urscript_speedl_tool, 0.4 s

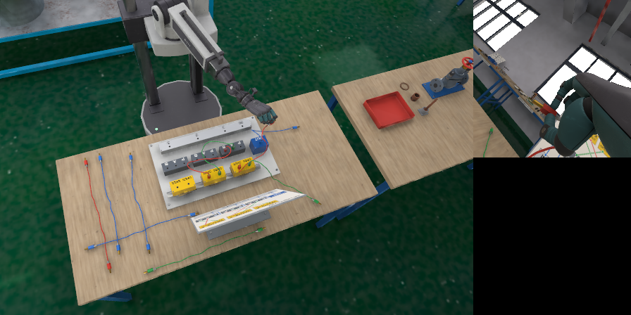R 262 1187 742, 48 64 -60, 51 -76 -40, 0, tips 19 36 105, 21 57 103, 7 32 70, -8 28 64, -17 31 56. Base. Camera 2276, 8 90 43, 100 -9 0

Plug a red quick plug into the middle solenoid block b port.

speedl(in_tool([-0.134, -0.026, -0.081, -0.30, -0.38, -0.81]), a=5)
rq_move(255)
set_thumb([0.000, 0.000, 0.000])
set_index([0.000, 0.000, 0.000])
set_middle([0.000, 0.000, 0.000])
set_ring([0.000, 0.000, 0.000])
set_little([0.000, 0.000, 0.000])
set_base([0.000, 0.000, 0.000])
